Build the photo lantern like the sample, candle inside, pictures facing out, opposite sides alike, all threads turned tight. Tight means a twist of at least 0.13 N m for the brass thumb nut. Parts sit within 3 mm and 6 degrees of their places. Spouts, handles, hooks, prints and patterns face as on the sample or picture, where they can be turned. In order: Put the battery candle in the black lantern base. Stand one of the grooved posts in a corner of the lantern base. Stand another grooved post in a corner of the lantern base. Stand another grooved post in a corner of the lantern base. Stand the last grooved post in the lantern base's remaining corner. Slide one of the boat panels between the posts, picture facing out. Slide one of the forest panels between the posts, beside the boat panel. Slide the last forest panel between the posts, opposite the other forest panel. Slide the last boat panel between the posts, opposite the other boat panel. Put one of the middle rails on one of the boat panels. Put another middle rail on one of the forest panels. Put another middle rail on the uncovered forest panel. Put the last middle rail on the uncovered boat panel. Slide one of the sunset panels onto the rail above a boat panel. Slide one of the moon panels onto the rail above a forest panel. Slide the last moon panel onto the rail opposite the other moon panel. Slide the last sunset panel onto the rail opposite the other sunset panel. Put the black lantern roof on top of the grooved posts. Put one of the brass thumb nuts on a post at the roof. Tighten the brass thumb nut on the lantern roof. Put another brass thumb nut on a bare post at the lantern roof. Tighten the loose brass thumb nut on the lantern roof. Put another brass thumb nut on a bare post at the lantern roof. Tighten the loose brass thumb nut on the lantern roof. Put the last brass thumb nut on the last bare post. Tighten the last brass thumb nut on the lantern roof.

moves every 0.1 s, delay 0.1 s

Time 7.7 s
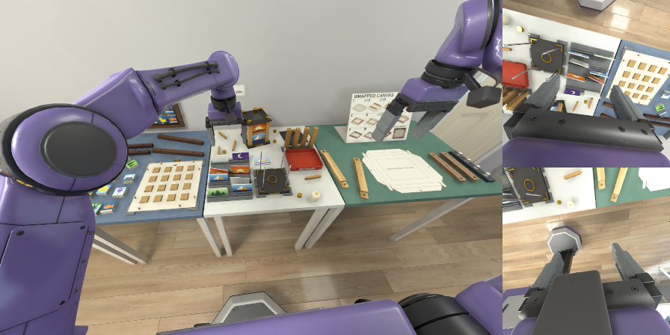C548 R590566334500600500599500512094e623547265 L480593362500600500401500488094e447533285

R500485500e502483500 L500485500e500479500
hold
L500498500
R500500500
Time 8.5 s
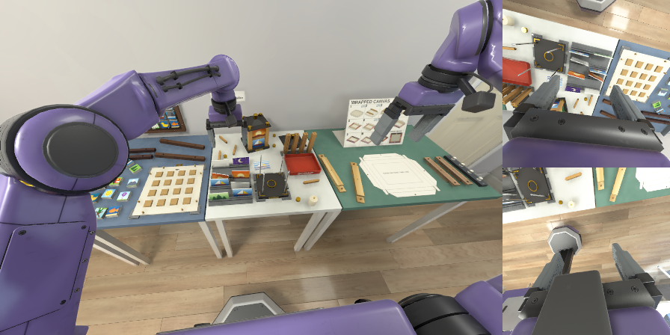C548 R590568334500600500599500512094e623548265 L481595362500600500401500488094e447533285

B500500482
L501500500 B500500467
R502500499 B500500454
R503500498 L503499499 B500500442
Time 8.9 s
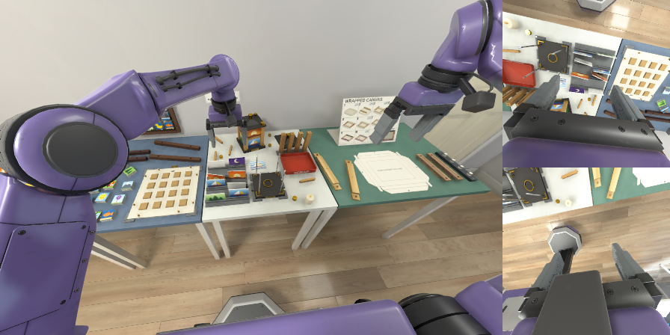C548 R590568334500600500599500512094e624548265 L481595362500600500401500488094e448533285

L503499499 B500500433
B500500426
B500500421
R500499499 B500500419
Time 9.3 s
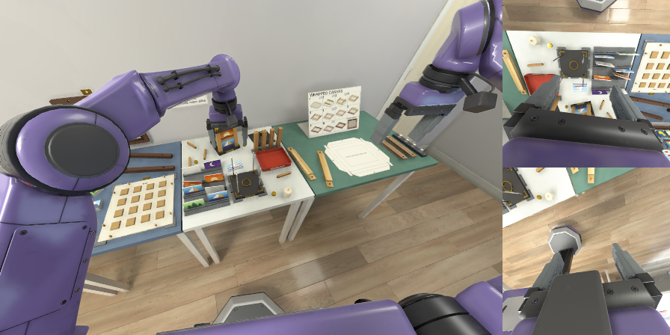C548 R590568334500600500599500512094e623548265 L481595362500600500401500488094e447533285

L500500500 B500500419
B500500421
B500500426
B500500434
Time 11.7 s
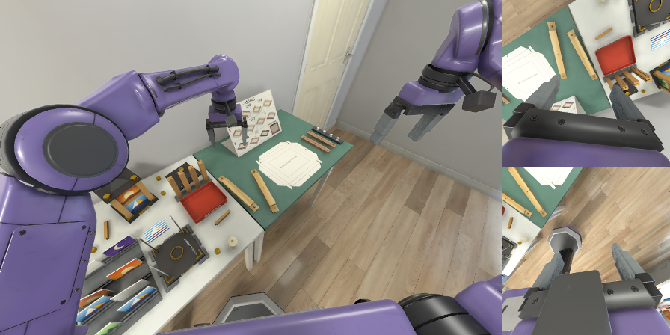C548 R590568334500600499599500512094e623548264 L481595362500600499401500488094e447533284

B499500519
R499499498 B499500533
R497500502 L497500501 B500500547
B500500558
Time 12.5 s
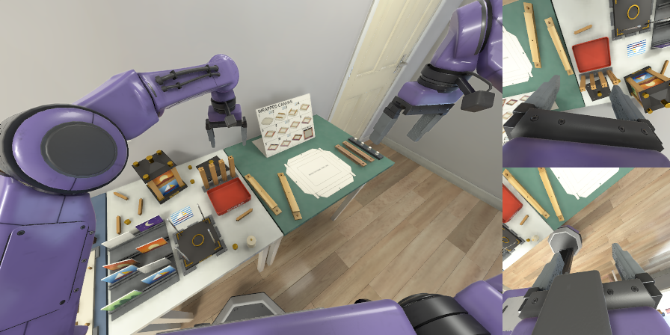C548 R590568334500600500599500512094e623548265 L480595362500600500401500488094e447533285

L499500500 B500500580
B500500577
B500500571
B500500563
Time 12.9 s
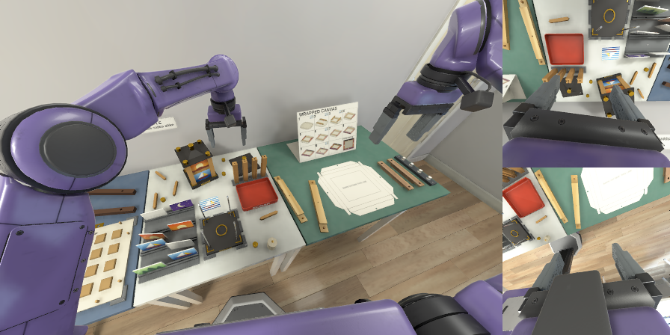C548 R589568334500600500599500512094e623547266 L480595362500600500401500488094e447533285

B500500552
B500500541
R502500499 L502500500 B500500527
B500500513
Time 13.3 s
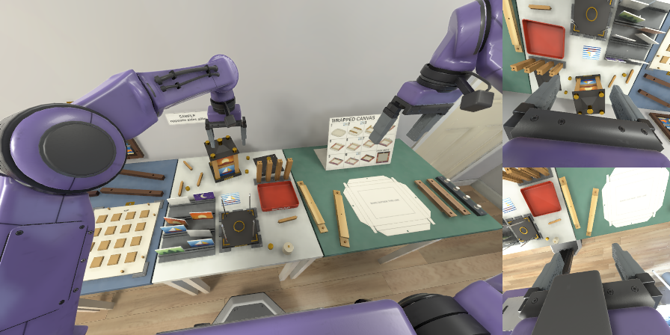C548 R590568334500600500599500512094e623547266 L480595362500600500401500488094e447533285

R503500498 L503500500
hold
hold
hold
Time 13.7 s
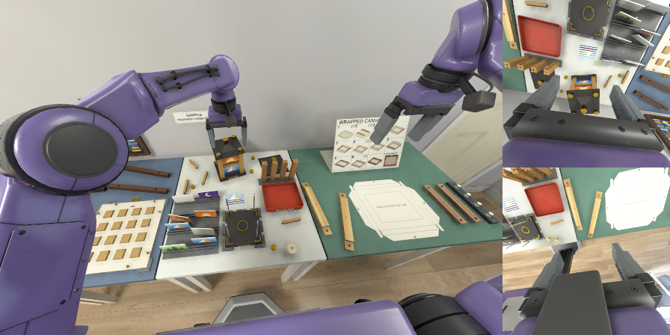C548 R590568334500600500599500512094e623548265 L480595362500600500401500488094e447533285

L499500500
hold
hold
R500500500
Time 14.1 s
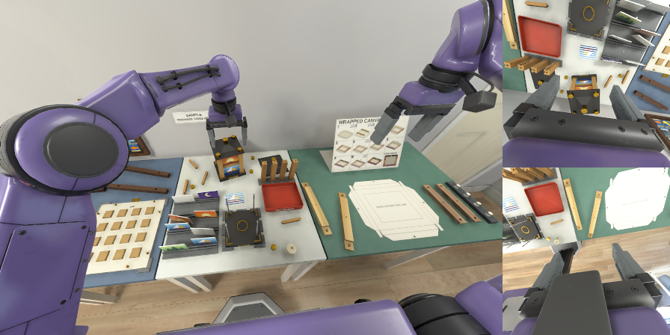C548 R590568334500600500599500512094e623548265 L481595362500600500401500488094e447533285

hold
hold
R498503499500496500500 L494500498
R495508497500490500460 L487499496
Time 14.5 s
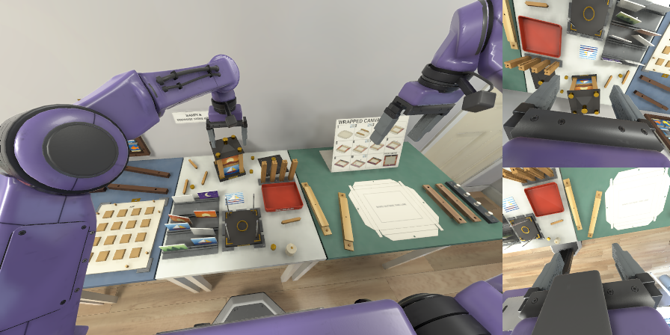C548 R590568334500600500599500512094e623548266 L481595362500600500401500488094e447533285

R491517493500479500460 L473498492
R486525490500468500467 L460497489
R482534487500458500500 L446497485
R478539485500451500500 L437496482
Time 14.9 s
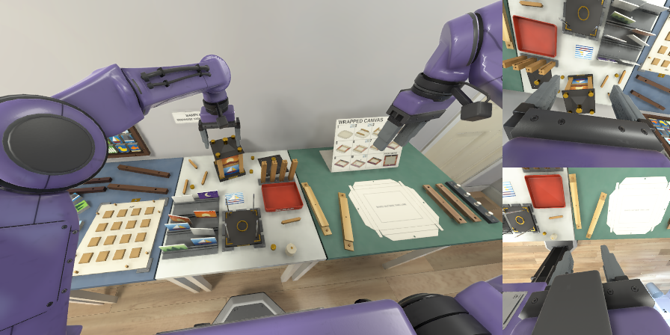C548 R587573332500600500595500531052e624551265 L473595360500600500401500488094e442529283

R477542484500447500500 L433496481
R477543484500446500500 L432496480
R477543484500446500500 L432497481e457489477
R477543485500446500500 L432497481e457492477
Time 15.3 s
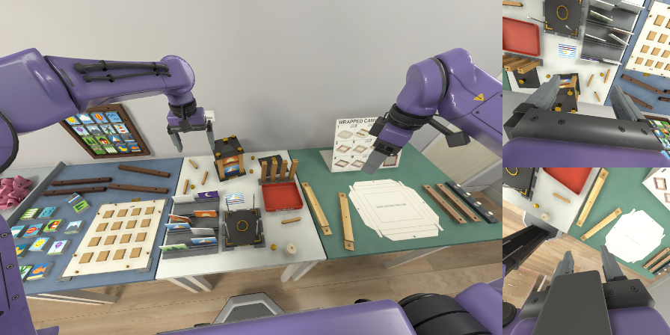C548 R580587327500600500560500580052e628558263 L452593354500600500401500488094e429522275

R477543484500446500500 L432497481e459496477
R477543485500446500500 L433497481e463497476
R477543484500446500500 L437497482e467500478
R477542484500446501500 L445497484
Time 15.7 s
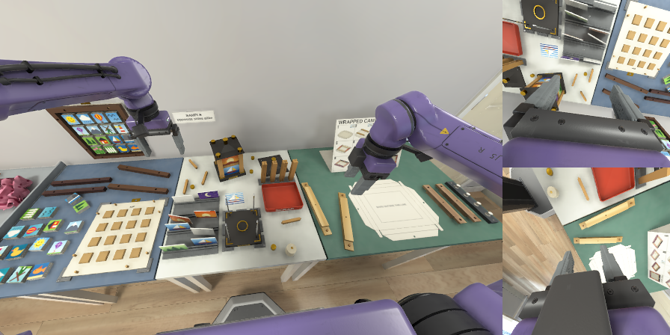C548 R572602322501600500500500600052e629563262 L429592348500600500401501488094e414519266

R478543484500446501500 L459497488
R478543484500446500500 L473498492
R478543485500446500500 L486499496
R478543485500446500500
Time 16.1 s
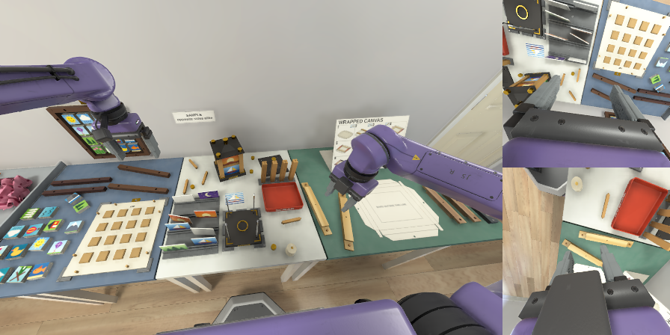C548 R565616317500600500440500580052e629565263 L413591343500600500401500488094e406520261

R477543485500446500500
R477543484500446500500
R477543484500446500500
R477543484500446501500
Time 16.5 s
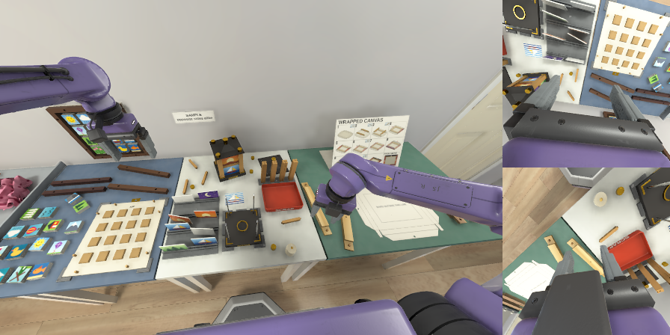C548 R557631311501600500404501528052e627563268 L411591342500600500401500488094e406520260

R478542483500446501500
R479542482500447501500
R481538479500452500500
R483533478500459500500
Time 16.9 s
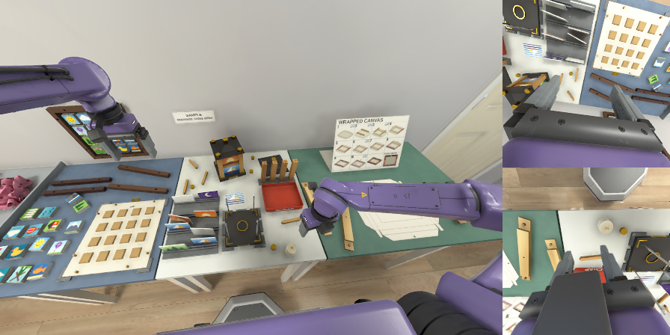C548 R549646305500600500406500465052e622560277 L411591343500600500401500488094e406520260

R488524480500470500500
R493515484500480501500
R497507490500490501500
hold
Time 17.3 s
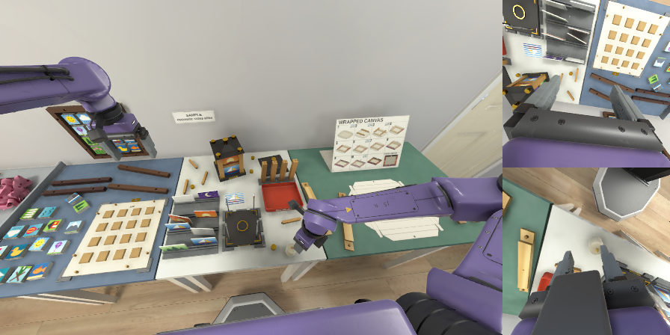C548 R545655298501600500428500430052e617559285 L411591343500600500401500488094e406520260

R500501499
hold
hold
R498501502500498500500
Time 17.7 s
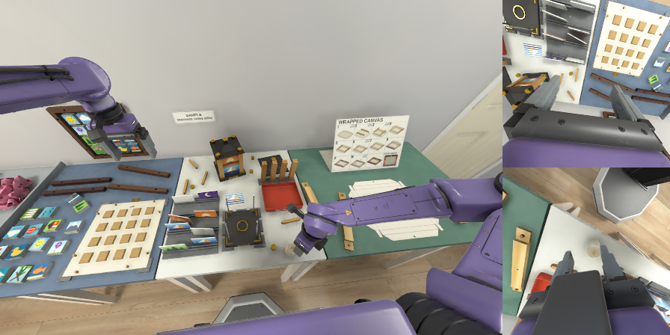C548 R544656297500600500431500428052e616559285 L411591343500600500401500488094e406520260

R495503504500494500500
R490510505500487500500
R486517505500480500500
R484524502500476500500
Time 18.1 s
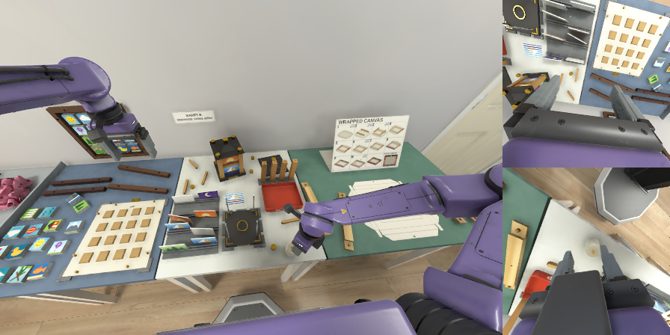C548 R542658299500600500437500422052e614559288 L411591343500600500401500488094e406520261

R484528499501477500500
R489526497500484500500
R494522497500491500500
R498515499
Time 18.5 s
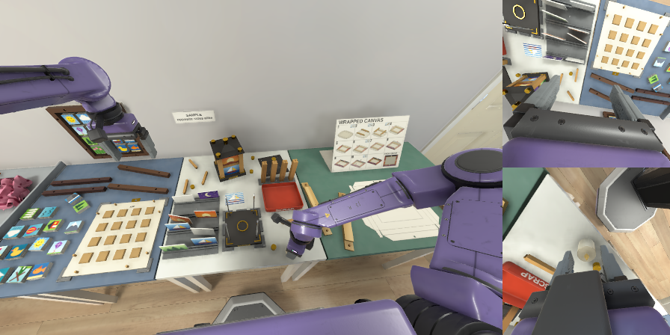C548 R538667298501600500458500409052e605561297 L411591343500600500401500488094e406520260

R500510499
R500505500
R500502500501500501480
hold
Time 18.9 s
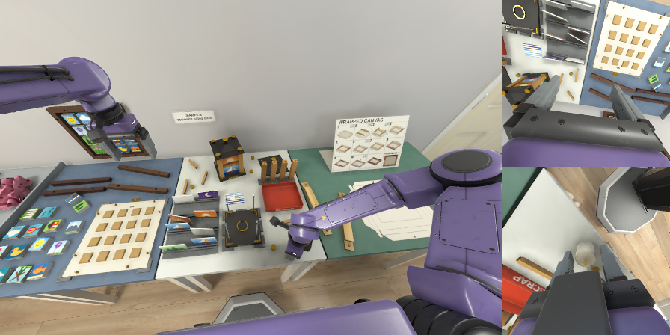C548 R537671298500600500460500409052e603563299 L411591343500600500401500488094e406520260

hold
hold
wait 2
R500495500
R498489501
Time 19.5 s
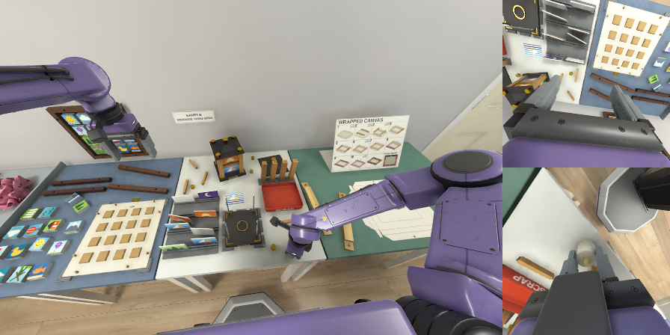C548 R537671298500600500460500408036e603563299 L411591343500600500401500488094e406520260

R494477503500498500500
R488466506500496500500
R480454509499494500500
R473447513499492499500
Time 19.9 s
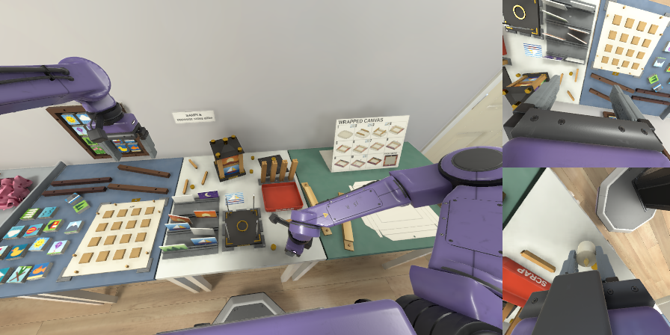C548 R536664299499600501461500408036e603560298 L411591343500600500401500488094e406520260

R469443515500490500500
R467442517500489500500
R466442517500489500500
R465443517500489500500
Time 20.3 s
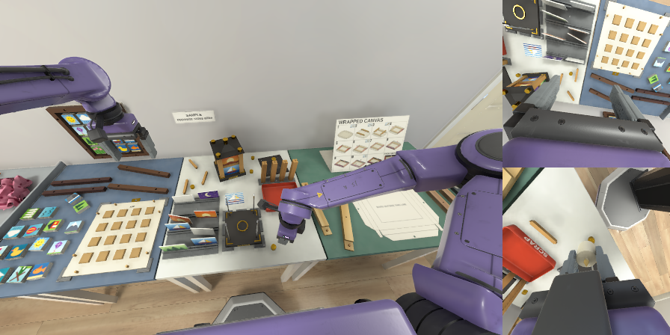C548 R526646304500600500471500404036e599550297 L411591343500600500401500488094e406520260

R463447518500488500500
R460454519500487500500
R457470521500486500500
R455487522500486501500
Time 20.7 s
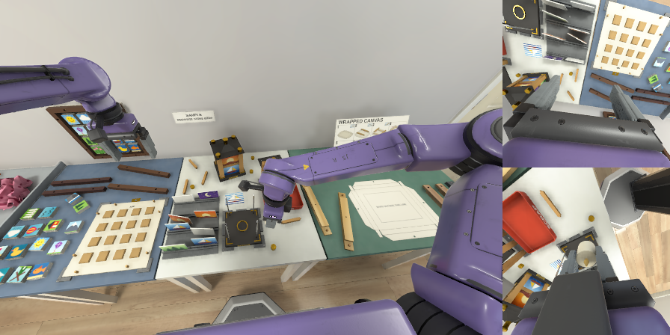C548 R514627310500600500485500401036e591541298 L411591343500600500401500488094e406520260

R458511521500487501500
R464531518500489501500
R473550514500491501500
R480561511500493501500
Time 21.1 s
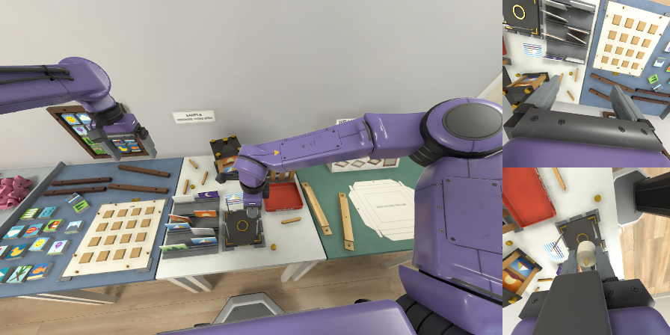C548 R499627317500600500500500400036e577542304 L411591343500600500401500488094e406520260

R484565509501495501500
R487564508501496500500
R489556506501496500500
R492546505
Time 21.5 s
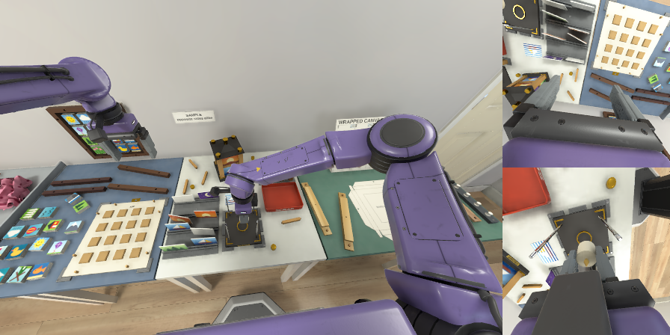C548 R493648320500600499508500400036e566554311 L411591343500600500401500488094e406520260

R496531503
R499518501
R500508500
hold
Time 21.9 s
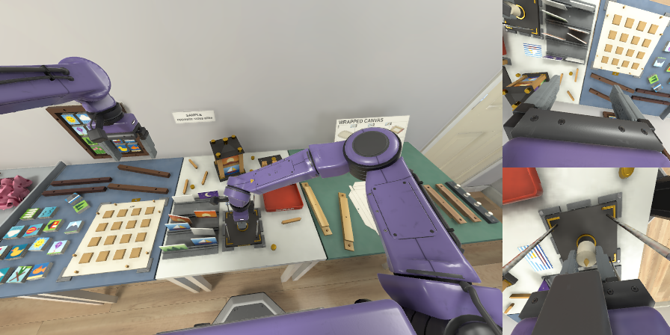C548 R490660322500600500510500401036e562561313 L411591343500600500401500488094e406520260

hold
hold
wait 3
R501501500
R501503500
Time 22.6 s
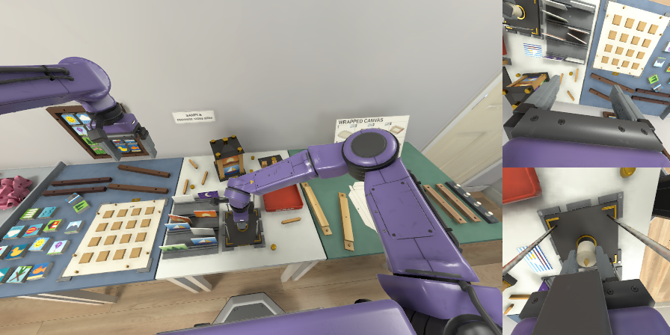C548 R490661322500600500510500401036e561562313 L411591343500600500401500488094e406520260

R501506500
R501507500
R500507500
R500507500
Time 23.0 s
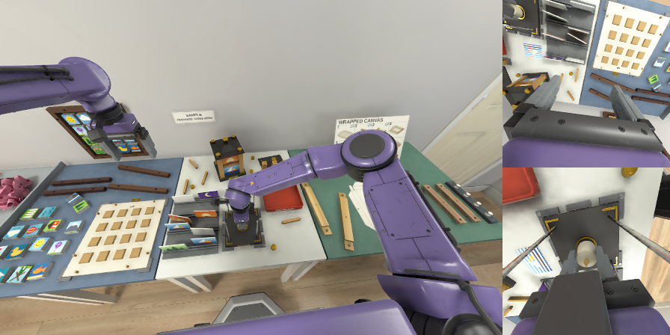C548 R491663322500600500510500401036e561563313 L411591343500600500401500488094e406520260

R500507500
R500507500
R500506500
R500504500
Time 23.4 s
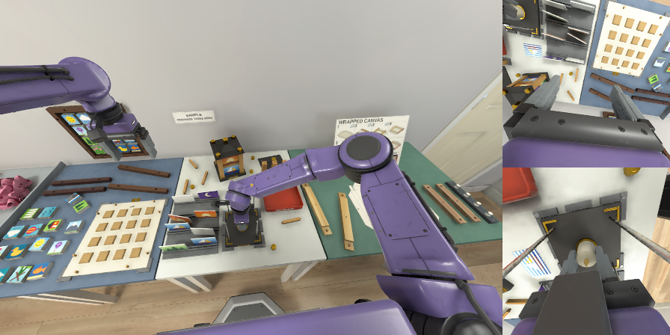C548 R491665322500600500510500401036e561564313 L411591343500600500401500488094e406520260

hold
hold
R500501500500500500515
hold
hold
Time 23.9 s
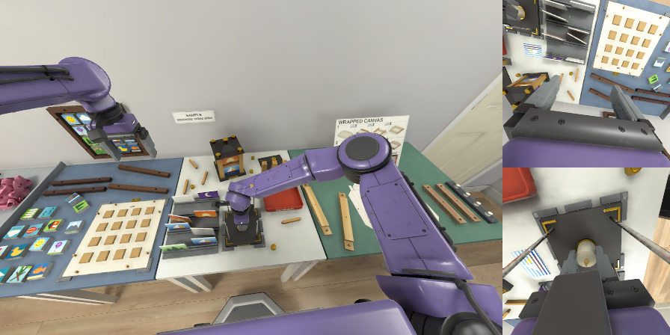C548 R491666322500600500510500401044e560565314 L411591343500600500401500488094e406520260

hold
R500498500
R500494500
R501487500
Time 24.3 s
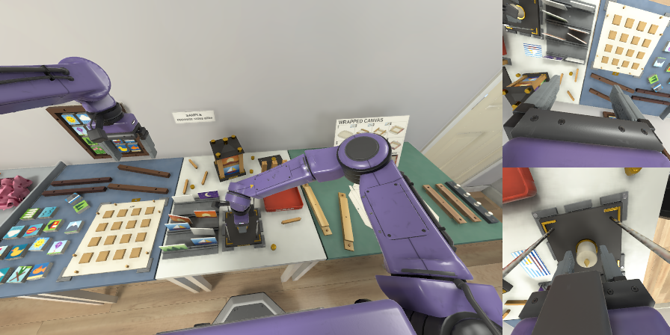C548 R491666322500600500510500401050e560565314 L411591343500600500401500488094e406520260

R501476502
R503465506500500500485
R506454512
R509448518
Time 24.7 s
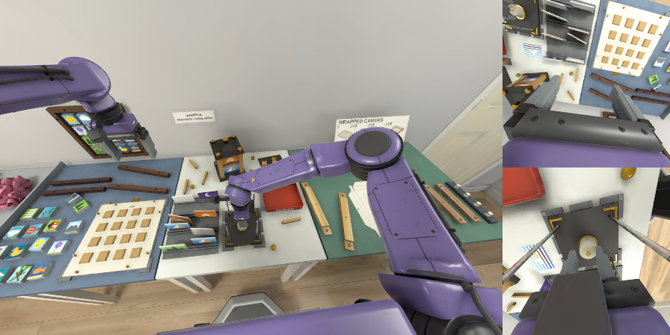C548 R491658323500600500510500401035e562561313 L411591343500600500401500488094e406520260

R512444525
R514445530
R516448534500501500500
R518456538
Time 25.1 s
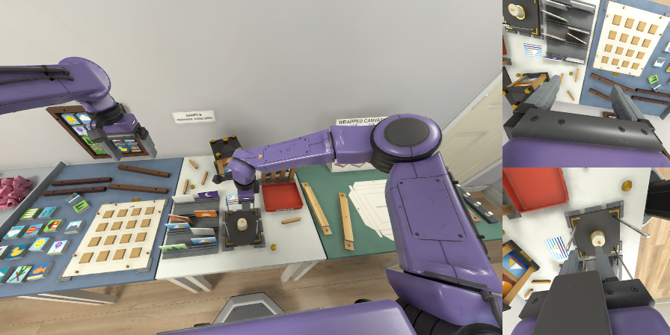C548 R495639332500600500510500401035e569552310 L411591343500600500401500488094e406520260

R520468543
R523481549500501499500
R526494554
R527503558500502500500
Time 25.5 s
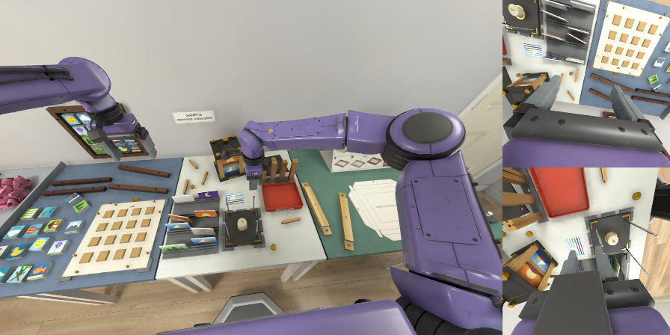C548 R502628347500600500509500400035e572548308 L411591343500600500401500488094e406520261

R528509559
R528511560500502500500
R528512560
R527512558
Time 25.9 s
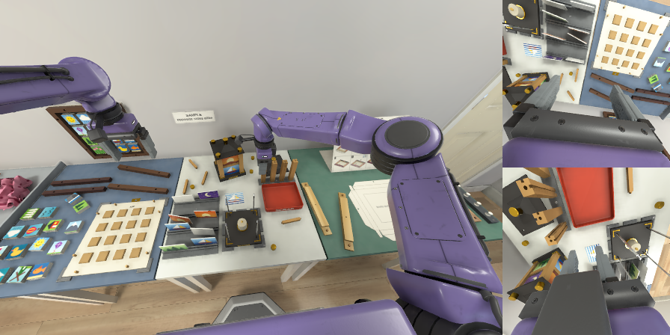C548 R511631367499600500507500400035e571553310 L411591343500600500401500488094e406520260

R524511552501501500500
R520510543
R514508530
R509506519
